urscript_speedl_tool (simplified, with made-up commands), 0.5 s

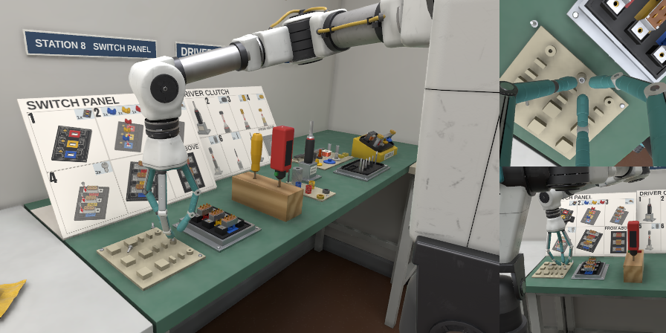R -146 334 620, 3 100 9, 87 2 -48, 17, tips 0 -15 199, 13 8 199, -12 7 199. Camera 377, 1 30 95, 100 -4 0

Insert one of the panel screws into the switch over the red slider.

speedl(in_tool([-0.002, 0.000, 0.010, 0.04, 0.02, 0.03]), a=5)
rq_move(231)
set_thumb([0.000, 0.000, 0.000])
set_index([0.000, 0.000, 0.000])
set_middle([0.000, 0.000, 0.000])
